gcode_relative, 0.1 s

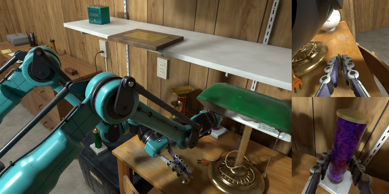R 893 -252 94, 91 16 -37, 18 -98 -1, 42. L 539 -322 59, 1 -93 -36, -100 -1 0, 11. Camera 63 -593 658, 63 60 -49, 69 -72 0

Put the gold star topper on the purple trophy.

T1 G91 G1 X0.0 Y-0.1 Z0.0 A0.0 B0.0 C0.0 S27.6
T2 G91 G1 X-4.0 Y20.4 Z6.6 A0.2 B0.2 C2.1 S0.8
